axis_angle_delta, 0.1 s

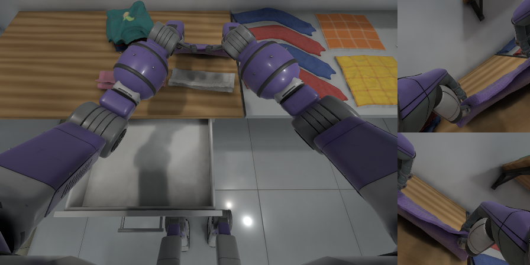R 722 -103 820, 37 -2 -93, 93 -5 37, 2, tips 16 41 122, 20 59 125, 4 58 125, -13 55 122. L 732 73 819, 37 -2 -93, -93 6 -37, 2, tips 16 -41 122, 20 -59 125, 4 -58 125, -12 -54 122. Base. Head 0 66. Camera 154 0 1262, 41 0 -91, 0 -100 0

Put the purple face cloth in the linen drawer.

right position: -0.2 0.0 1.0; rotation: -0.31 -0.95 0.00 1.6; gripper: 0.0; thumb: 0.1 1.3 -0.5; index: 0.0 -1.1 -0.4; middle: 0.1 -0.4 -0.2; ring: 0.0 0.0 0.0
left position: -0.2 0.0 1.0; rotation: 0.00 -1.00 0.00 1.5; gripper: 0.0; thumb: 0.1 -1.4 -0.6; index: 0.0 1.3 -0.4; middle: 0.1 0.6 -0.2; ring: 0.0 0.1 0.0
base: 0.0 0.0 0.0
